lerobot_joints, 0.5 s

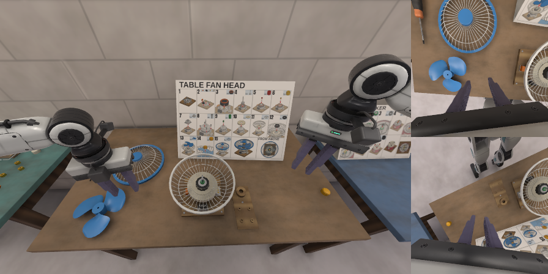R joints 81 66 -66 119 94 -105 86, 380 -300 228, 0 0 -100, 55 84 0, 26. L joints 99 61 -104 123 90 -82 -106, 374 249 142, 0 0 -100, 22 -98 0, 52. Torso joints 397. Base. Camera 153 -3 571, 73 -3 -68, -4 -100 0
{"right_j1.pos": 80.7, "right_j2.pos": 66.5, "right_j3.pos": -66.0, "right_j4.pos": 119.4, "right_j5.pos": 94.5, "right_j6.pos": -105.3, "right_j7.pos": 85.9, "right_grip.pos": 20, "left_j1.pos": 98.7, "left_j2.pos": 60.9, "left_j3.pos": -104.3, "left_j4.pos": 123.4, "left_j5.pos": 90.0, "left_j6.pos": -82.1, "left_j7.pos": -105.6, "left_grip.pos": 40, "t1.pos": 397.1, "forward.pos": 0.0, "left.pos": 0.0, "turn_left.pos": 0.0}

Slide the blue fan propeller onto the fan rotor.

{"right_j1.pos": 80.7, "right_j2.pos": 66.4, "right_j3.pos": -66.0, "right_j4.pos": 119.4, "right_j5.pos": 94.4, "right_j6.pos": -105.4, "right_j7.pos": 85.9, "right_grip.pos": 20, "left_j1.pos": 93.9, "left_j2.pos": 79.9, "left_j3.pos": -106.1, "left_j4.pos": 121.0, "left_j5.pos": 84.1, "left_j6.pos": -79.2, "left_j7.pos": -108.1, "left_grip.pos": 40, "t1.pos": 397.0, "forward.pos": 0.0, "left.pos": 0.0, "turn_left.pos": 0.0}
